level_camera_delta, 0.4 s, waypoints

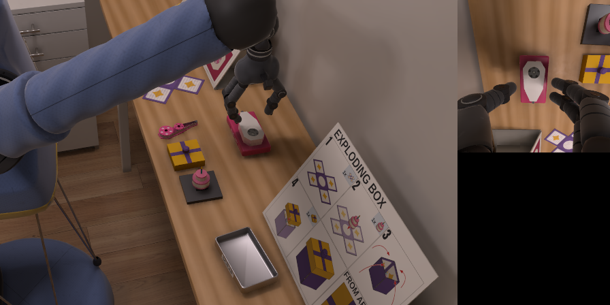R 134 1136 1295, 0 100 -1, -97 0 -26, 65, tips 0 -45 176, 15 43 178, -15 43 178. Base. Camera 1239, 5 71 71, 100 -6 0

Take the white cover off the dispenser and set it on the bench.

R501551497500497500501t500500500i500500500m500500500 B500500500
